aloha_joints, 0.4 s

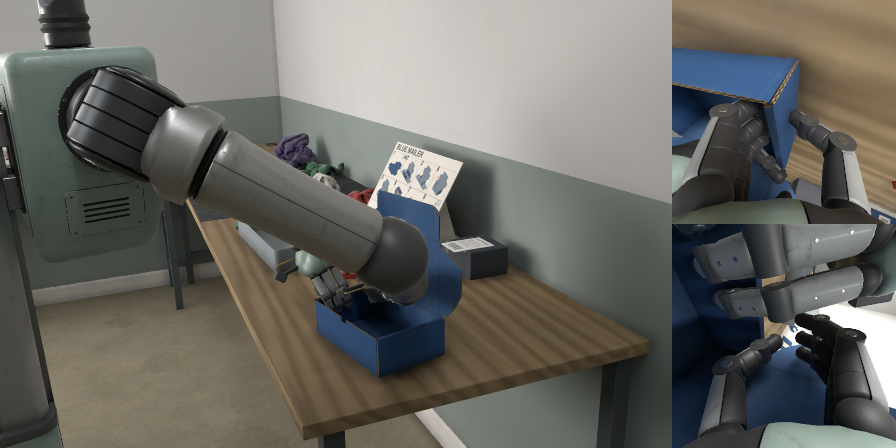R joints 56 24 -95 73 -1 23 44, 588 117 921, 20 94 -27, -15 30 94, 14, tips 0 -11 141, 23 21 147, 0 21 147, -23 21 147. L joints 62 45 -89 105 -49 -22 41, 517 113 870, 26 -34 -91, 12 94 -32, 5, tips 0 14 143, 23 -10 144, 0 -9 146, -23 -8 147. Torso joints 824. Base. Camera -84 -971 1425, 47 83 -29, 86 -50 -5
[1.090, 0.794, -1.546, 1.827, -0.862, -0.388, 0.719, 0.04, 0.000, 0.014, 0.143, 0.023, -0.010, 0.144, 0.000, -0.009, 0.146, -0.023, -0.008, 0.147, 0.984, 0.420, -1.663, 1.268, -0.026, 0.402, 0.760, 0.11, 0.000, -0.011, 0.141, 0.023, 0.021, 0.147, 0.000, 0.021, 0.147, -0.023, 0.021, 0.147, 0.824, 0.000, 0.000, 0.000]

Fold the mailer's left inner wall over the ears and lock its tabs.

[1.099, 0.795, -1.557, 1.833, -0.856, -0.384, 0.726, 0.00, 0.000, -0.005, 0.134, 0.023, 0.004, 0.137, 0.000, 0.004, 0.141, -0.023, 0.011, 0.138, 1.034, 0.503, -1.666, 1.396, -0.056, 0.354, 0.807, 0.71, 0.000, -0.074, 0.140, 0.023, 0.037, 0.147, 0.000, 0.036, 0.147, -0.023, 0.036, 0.147, 0.823, 0.000, 0.000, 0.000]
